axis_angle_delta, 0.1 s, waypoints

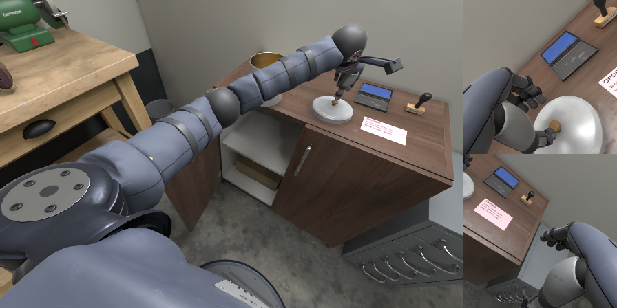R 519 -235 1069, 0 0 -100, 100 0 0, 96, tips 15 -12 123, 21 106 124, 4 106 125, -13 107 122, -28 104 102. L 750 44 881, 17 -3 -98, -97 17 -17, 37, tips 15 -21 125, 21 -73 125, 4 -73 125, -12 -74 122, -28 -76 109. Camera 112 43 1223, 51 35 -78, 56 -83 0

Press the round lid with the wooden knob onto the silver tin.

right position: 0.1 0.0 0.1; rotation: 0.41 -0.90 -0.13 0.1
left position: 0.0 0.1 0.1; rotation: -0.58 -0.43 0.69 0.1; gripper: 3.7; thumb: 0.1 0.0 0.0; index: 0.0 0.0 0.1; middle: 0.0 -0.1 0.0; ring: 0.0 0.0 0.0; little: 0.0 0.0 0.0
